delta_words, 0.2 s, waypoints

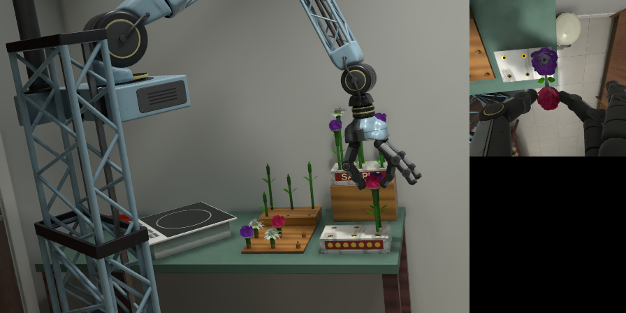R 316 461 1587, 3 100 -8, 90 -6 -43, 37, tips 0 -32 176, 30 111 167, 0 28 178, -30 110 168. Camera 666, -3 21 98, 99 13 0

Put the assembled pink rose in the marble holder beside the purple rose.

R down 2 tipaway 0 close 15t500502499i500499500m500496499r500500500
